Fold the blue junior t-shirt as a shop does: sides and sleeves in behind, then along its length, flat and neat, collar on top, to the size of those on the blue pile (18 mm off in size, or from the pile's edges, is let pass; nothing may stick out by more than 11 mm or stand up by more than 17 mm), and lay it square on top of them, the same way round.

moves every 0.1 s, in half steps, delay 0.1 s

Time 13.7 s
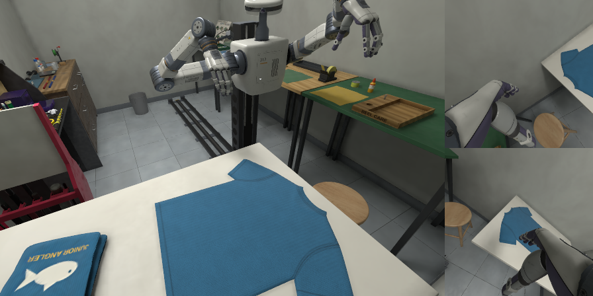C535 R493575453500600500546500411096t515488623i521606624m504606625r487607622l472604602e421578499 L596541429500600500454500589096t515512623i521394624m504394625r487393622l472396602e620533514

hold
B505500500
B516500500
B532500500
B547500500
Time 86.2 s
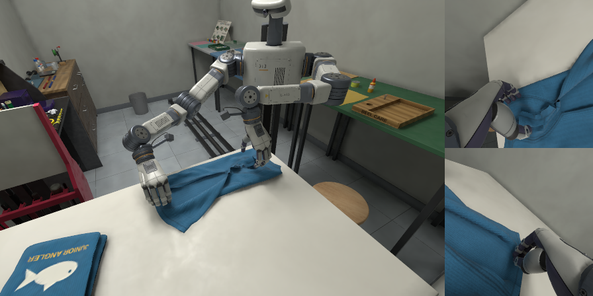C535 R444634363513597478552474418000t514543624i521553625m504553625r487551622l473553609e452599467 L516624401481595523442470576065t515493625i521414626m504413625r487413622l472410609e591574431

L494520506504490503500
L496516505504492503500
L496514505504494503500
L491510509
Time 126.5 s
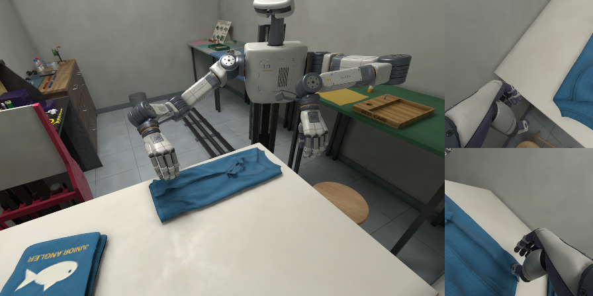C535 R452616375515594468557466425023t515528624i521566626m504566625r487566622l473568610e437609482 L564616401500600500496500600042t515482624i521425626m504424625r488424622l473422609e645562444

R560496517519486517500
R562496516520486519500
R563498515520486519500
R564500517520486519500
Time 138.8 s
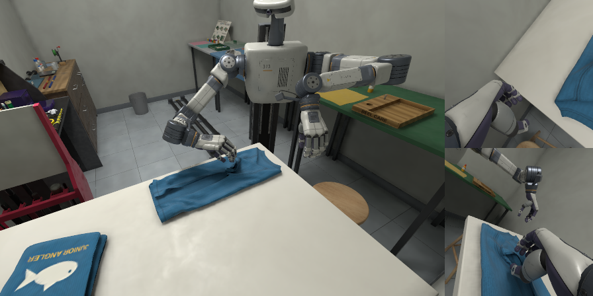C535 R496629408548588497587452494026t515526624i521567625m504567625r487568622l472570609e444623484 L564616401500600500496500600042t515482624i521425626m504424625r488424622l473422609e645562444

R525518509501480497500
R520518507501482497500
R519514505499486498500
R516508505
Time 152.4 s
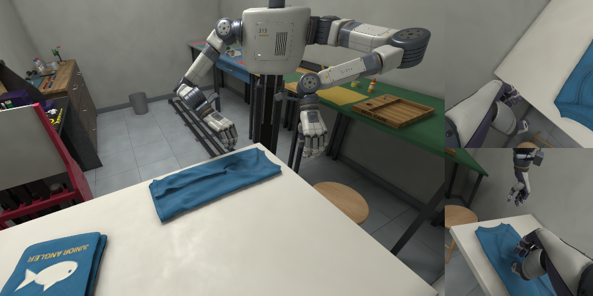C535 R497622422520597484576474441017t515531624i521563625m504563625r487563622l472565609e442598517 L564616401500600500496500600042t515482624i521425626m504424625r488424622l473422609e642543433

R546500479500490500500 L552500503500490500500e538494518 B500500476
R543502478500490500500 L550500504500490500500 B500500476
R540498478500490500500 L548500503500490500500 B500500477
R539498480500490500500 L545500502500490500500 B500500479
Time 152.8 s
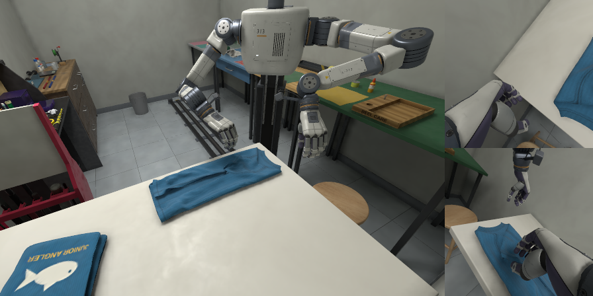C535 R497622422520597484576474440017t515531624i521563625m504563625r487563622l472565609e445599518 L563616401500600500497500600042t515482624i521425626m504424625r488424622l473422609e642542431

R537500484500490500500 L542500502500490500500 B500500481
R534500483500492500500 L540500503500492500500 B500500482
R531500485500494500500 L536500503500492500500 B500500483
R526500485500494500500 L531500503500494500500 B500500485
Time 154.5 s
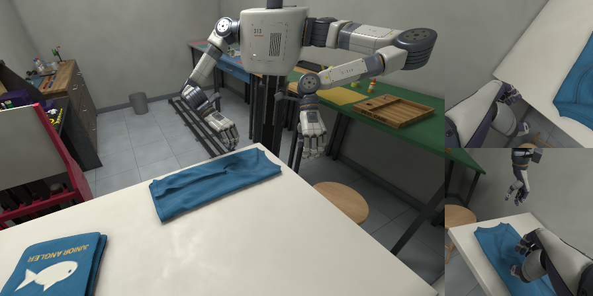C535 R499622422519597484574475437038t515521625i521573625m504573625r487574622l472577610e449600519 L563616401500600500501500600062t515491625i521414626m504415626r487414622l472411609e643542428

R524498510505528502500m500515500r500513499l502510496 L481504506500530500500
R526500510508530502500m500507499 L479506507500532500500
R530502513507532501500 L478508505500536500500
R532500512507534501500 L476508506500538500500
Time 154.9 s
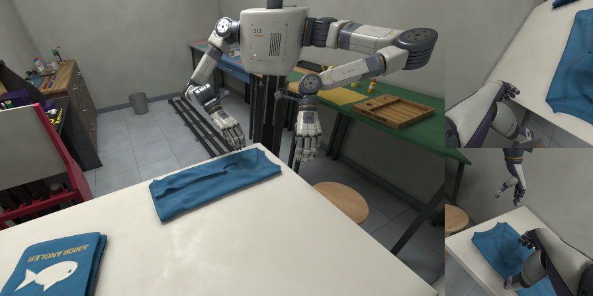C535 R503622424516598485562478424085t515497625i521596625m504596626r488596622l473594607e451603521 L559617402500600500520500598085t515504624i521403626m504404625r487403621l472403606e644543428

R533502514506536503500l499503499 L476508506500540500500e503492501
R532502512506538503500 L474510507500540500500e502490499
R533502514508538502500 L474512507500542500500
R533504514508540502500 L473514508500544500500
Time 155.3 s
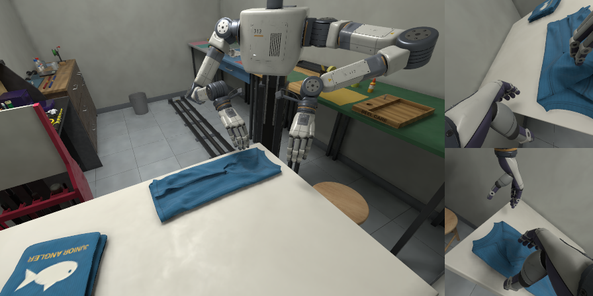C535 R508622426511598486543483411085t515496625i521596625m504597625r487597622l472597606e457608522 L555619403500600500544500590085t515504624i521403626m504404625r487403621l472403606e644542428

R534506515508540502500 L474516507500544500500
R535508513508542502500 L476518506501544502500
R535510513508542502500e550518486 L476518506501544502500
R535514513509542504500e538510481 L478522505501544502500e486488492
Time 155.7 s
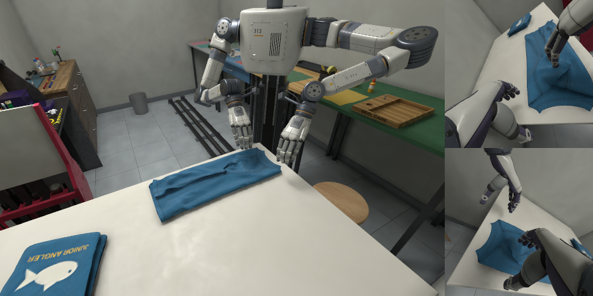C535 R514623429507599489518488402086t515496625i521596625m504597625r487597622l472598606e467613522 L550622405501600500567500574085t515504624i521403626m504404625r487403621l472403606e643541428

R530516513509540504500e538508481 L480524504498544501500e480484488
R529516511508540502500e551510485 L482524505498544501500e474480487
R526520510508540502500 L485526506500544500500e471482484
R525522509508540502500e537504497 L487524505502542499500e469484485
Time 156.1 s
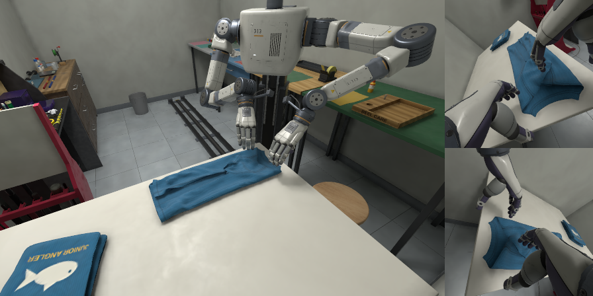C535 R520626432503600493492494401086t515496625i521596625m504597625r487597622l472598606e476615519 L546626406500600500586500551085t515504624i521403626m504404625r487403621l472403606e640539426

R521524509508536502500e555510492 L489526504500540500500e469488485
R517528506508534502500e537514496 L489526501500538500500e470490487
R515526506507524501500e548514501 L493524499500528500500e476500490
R510526501504516503500e527506503 L496522500500516500500e485510494
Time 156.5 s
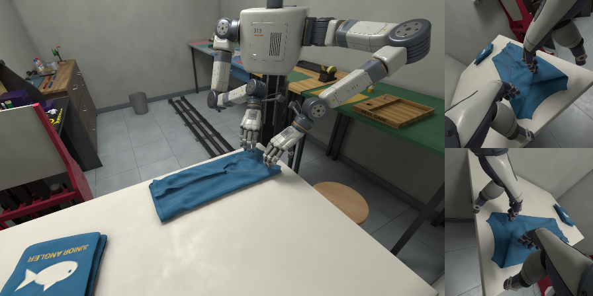C535 R524630434501600498468498405086t515496625i521596625m504597625r487597622l472598606e485617518 L544631407500600500596500527085t515504624i521403626m504404625r487403621l472403606e634536423

R508526502 L498522501500508500500e495518496
R505524502e504504503 L499522503e500524500
R503520501e499502510 L498518501e504524503
R500518500 L498516501e506526503
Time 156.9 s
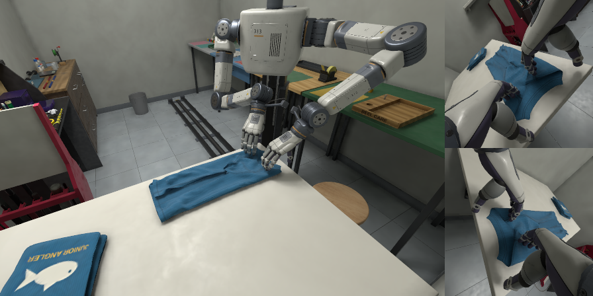C535 R526635434500600500461500408086t515496625i521596625m504597625r487597622l472598606e489618519 L543635407500600500598500519085t515504624i521403626m504404625r487403621l472403606e632539423

R499512503 L500510500e504516503
R501506502 Le503504501
hold
hold
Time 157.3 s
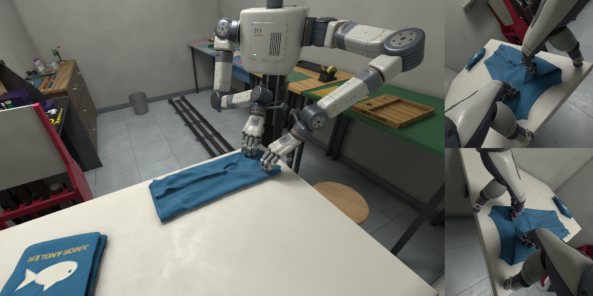C535 R526637434500600500461499408086t515496625i521597625m504597625r487597622l472598606e489618520 L543637407500600500598500519085t515504624i521403626m504404625r487403621l472403606e632542423

hold
hold
R503500501 L504500500
R506500503 L508500502
R512500505 L512500505
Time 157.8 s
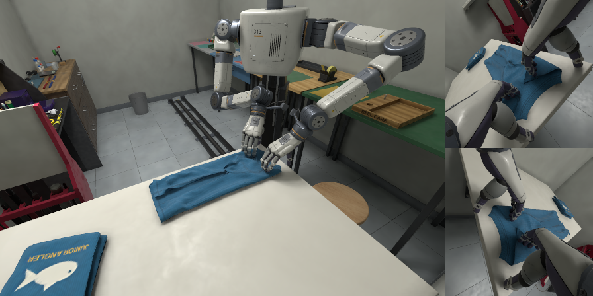C535 R526637434500600500461500408086t515496625i521597625m504597625r487597622l472598606e489618520 L543637407500600500598500519085t515504624i521403626m504403625r487403621l472403606e633542423

R516500507 L514500508
R517500509 L517502509
R517502511 L517502511e525510511
R517500511 L519500510e528514514
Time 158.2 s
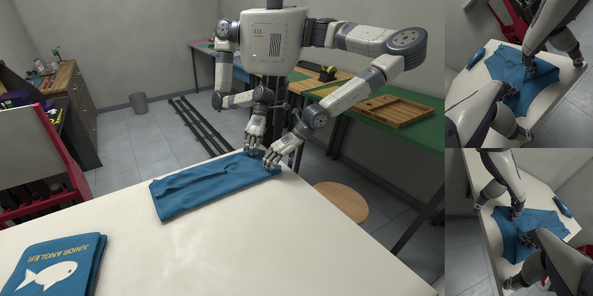C535 R529637435500600500461500408086t515496625i521597625m504597625r487597622l472598606e490619520 L545637408500600500598500519085t515504624i521403626m504403625r487403621l472403606e635542424

R519500510 L519500510e528512514
hold
R506500503
L500500500
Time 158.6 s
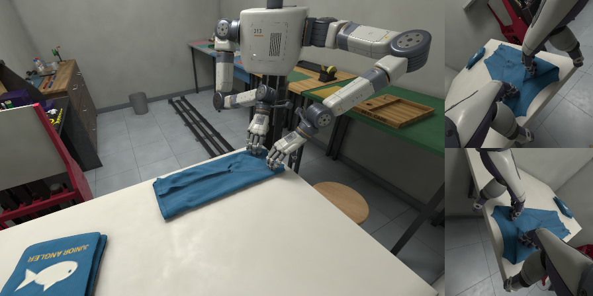C535 R532637437500600500461500408086t515496625i521597625m504597625r487597622l472598606e492619521 L549637410500600500598500519085t515504624i521403626m504403625r487403621l472403606e640544426

hold
hold
R510508506489500504500 L512506505496500514500
R517514511475500509500 L521514509495500528500
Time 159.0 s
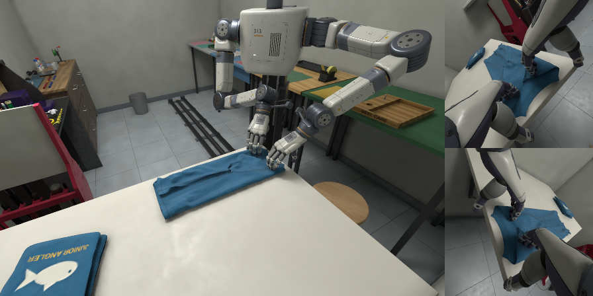C535 R532637437500600500461500408086t515496625i521597625m504597625r487597622l472598606e492619521 L549637410500600500598500519085t515504624i521403626m504403625r487403621l472403606e640544426

R526518518467500514500 L530518513493500536500
R527516519465500515500 L531518515494500538500
R526518518465500515500 L528518514493500536500
R524520514465500515500 L525518511493498536500e524514519
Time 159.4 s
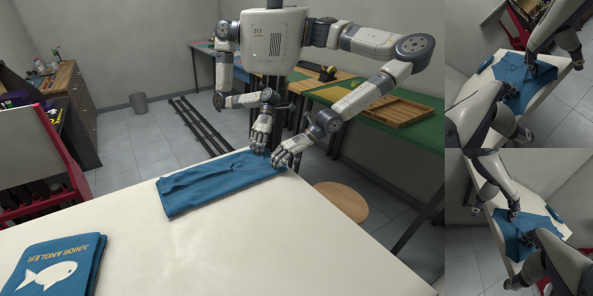C535 R535640439492598482462480410086t515496625i521597625m504598625r487597622l472598606e491620527 L552640412481598496596520519086t515504624i521403626m504403625r487403621l472403606e648547431

R523520512467500514500 L522518511493500536500e527532524
R525518511467500514500 L525518511494500538500e525538525
R524518510467500514500 L522518511494500538500e517544523
R521518509465500515500 L520520512494500538500
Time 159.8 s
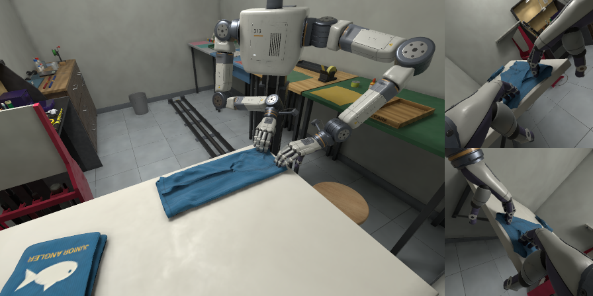C535 R539643441483590461465457417086t515496625i521597625m504597625r487597622l472598606e491622533 L556643414458590492589543517086t515504624i521403626m504403625r487403621l472403606e652551435

R517518506464500513500 L517518509493500536500
R517518506464500513500 L514518508493500536500
R514518504467500514500 L511516508493500536500
R513516502467500514500 L508518507493500536500
